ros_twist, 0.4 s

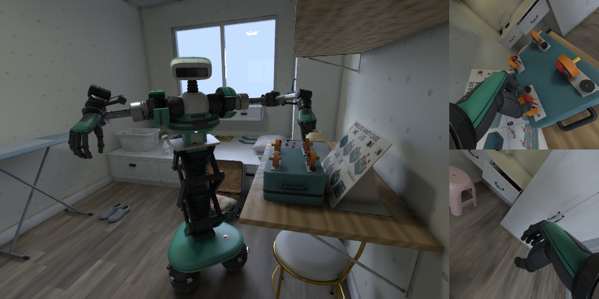R 423 -490 1116, 1 1 -100, 82 -57 0, 42, tips 15 18 125, 21 75 125, 4 76 125, -12 76 122, -28 78 109. L 507 392 1061, 7 7 -99, -78 63 -1, 7, tips 16 -31 124, 15 -60 126, 7 -45 63, -10 -43 56, -22 -42 51. Base. Camera 1269 -364 1336, -87 38 -30, 42 91 -4

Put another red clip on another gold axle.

right_twist: {linear: {x: 0.000, y: 0.000, z: 0.000}, angular: {x: 0.00, y: 0.00, z: 0.00}}
right_gripper: {position: 0.042}
right_thumb: {thumb_x: 0.000, thumb_y: 0.000, thumb_z: 0.000}
right_index: {index_x: 0.000, index_y: 0.000, index_z: 0.000}
right_middle: {middle_x: 0.000, middle_y: 0.000, middle_z: 0.000}
right_ring: {ring_x: 0.000, ring_y: 0.000, ring_z: 0.000}
right_little: {little_x: 0.000, little_y: 0.000, little_z: 0.000}
left_twist: {linear: {x: 0.000, y: 0.001, z: -0.012}, angular: {x: 0.00, y: 0.00, z: 0.00}}
left_gripper: {position: 0.000}
left_thumb: {thumb_x: 0.000, thumb_y: 0.000, thumb_z: 0.000}
left_index: {index_x: 0.000, index_y: 0.000, index_z: 0.000}
left_middle: {middle_x: 0.000, middle_y: 0.000, middle_z: 0.000}
left_ring: {ring_x: 0.000, ring_y: 0.000, ring_z: 0.000}
left_little: {little_x: 0.000, little_y: 0.000, little_z: 0.000}
cmd_vel: {linear: {x: 0.000, y: 0.000}, angular: {z: 0.000}}
